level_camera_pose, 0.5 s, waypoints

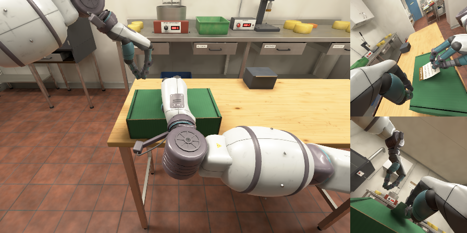R -10 279 480, -2 50 87, -1 -87 50, 0, tips 22 49 152, 30 64 154, 6 67 154. L -122 245 574, 0 100 1, -87 1 -50, 0, tips 21 -50 153, 29 -65 154, 6 -63 154. Base. Head 0 37. Camera 412, 0 60 80, 100 0 0
R497570370498550587499413550000t500500500i500500500m500500500 L470561393500600501413501450000t500500500i500500500m500500500 B500500500 E500500

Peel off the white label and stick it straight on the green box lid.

R498572369t503509497i500492497m499498499 Lt501498499i501502500
